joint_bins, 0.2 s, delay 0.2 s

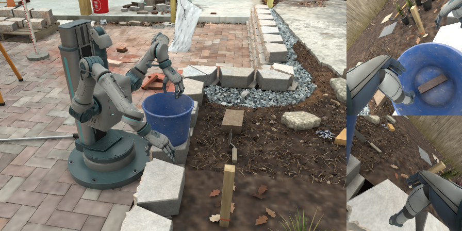R joints 161 -3 -17 98 60 -49 -53, 584 -246 454, 0 0 -100, 92 40 0, 93, tips 15 -10 122, 21 103 119, 4 105 123, -13 105 119, -28 102 98. L joints 156 36 64 105 -33 -94 85, 447 59 579, -12 0 -99, -99 7 12, 60, tips 15 -10 122, 21 -85 123, 4 -85 123, -13 -85 120, -27 -87 105. Torso joints 148. Camera 1187 -1079 1273, -46 72 -52, 85 53 -2

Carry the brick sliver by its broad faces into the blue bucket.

128 128 128 128 128 128 128 255 128 128 128 128 128 128 128 128 128 128 128 128 128 128 128 123 127 124 105 122 126 111 164 128 128 128 128 128 128 128 128 128 128 128 128 128 128 128 128
